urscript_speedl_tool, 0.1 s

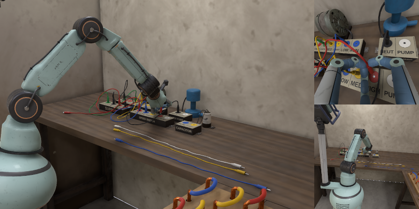R 17 490 1732, 22 62 75, 43 63 -65, 4, tips 0 -9 131, 12 5 133, -9 -2 130. Base. Camera 560, 0 26 96, 100 1 0

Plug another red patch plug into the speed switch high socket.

speedl(in_tool([-0.008, 0.010, -0.035, -0.09, 0.06, -0.02]), a=5)
rq_move(255)
set_thumb([0.000, 0.000, 0.000])
set_index([0.000, 0.000, 0.000])
set_middle([0.000, 0.000, 0.000])
set_base([0.000, 0.000, 0.00])
